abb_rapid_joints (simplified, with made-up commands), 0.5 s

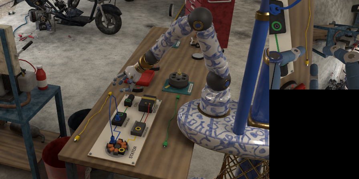R joints -52 20 -57 134 -60 -20 94, 550 12 1032, 68 4 -73, 66 -45 60, 41, tips 0 -28 147, 24 14 147, -25 14 146. Torso joints 579. Base. Camera 69 1357 1857, 24 -82 -51, -96 -29 0
MoveAbsJ [-51.9,20.5,-57.2,133.6,-59.6,-19.8,94.4], v10, fine, tool0;
g_MoveTo 40.6;
Set_thumb [0.0,-28.5,146.6];
Set_index [24.4,14.0,146.8];
Set_middle [-24.6,13.9,146.4];
Set_torso [579.4];
Set_base [0.0,0.0,0.0];

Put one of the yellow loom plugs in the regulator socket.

MoveAbsJ [-28.8,33.1,-21.5,104.8,-39.5,13.4,113.7], v300, fine, tool0;
g_MoveTo 40.8;
Set_thumb [0.0,-28.8,146.5];
Set_index [24.3,14.0,146.9];
Set_middle [-25.4,14.1,146.8];
Set_base [0.1,0.0,0.0];
